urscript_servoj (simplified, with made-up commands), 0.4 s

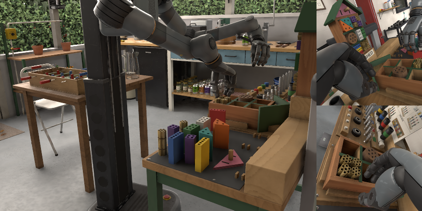R joints 47 68 -81 121 42 -31 28, 482 -96 136, 1 2 -100, 59 81 2, 33, tips 17 22 124, 26 72 125, 6 71 125, -13 40 66. L joints 18 33 0 89 93 -78 -44, 570 204 211, -7 -53 -85, -52 74 -42, 10, tips 17 -34 123, 25 -60 124, 6 -60 125, -14 -60 121. Torso joints 785. Base. Camera 702 -1224 441, -38 88 -29, 92 39 -3
right: servoj([0.8171, 1.1783, -1.4091, 2.1084, 0.7410, -0.5425, 0.4822])
right: rq_move(168)
right: set_thumb([0.017, 0.022, 0.124])
right: set_index([0.026, 0.072, 0.125])
right: set_middle([0.006, 0.071, 0.125])
right: set_ring([-0.013, 0.040, 0.066])
left: servoj([0.3169, 0.5756, -0.0034, 1.5498, 1.6233, -1.3671, -0.7746])
left: rq_move(229)
left: set_thumb([0.017, -0.034, 0.123])
left: set_index([0.025, -0.060, 0.124])
left: set_middle([0.006, -0.060, 0.125])
left: set_ring([-0.014, -0.060, 0.121])
set_torso([0.785])
set_base([0.000, 0.000, 0.0000])

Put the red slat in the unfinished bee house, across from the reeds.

right: servoj([1.0803, 1.2459, -1.6038, 2.0680, 1.3893, -0.4143, -0.2154])
left: rq_move(230)
left: set_thumb([0.016, -0.034, 0.124])
left: set_index([0.024, -0.060, 0.125])
set_base([0.000, 0.000, 0.0001])
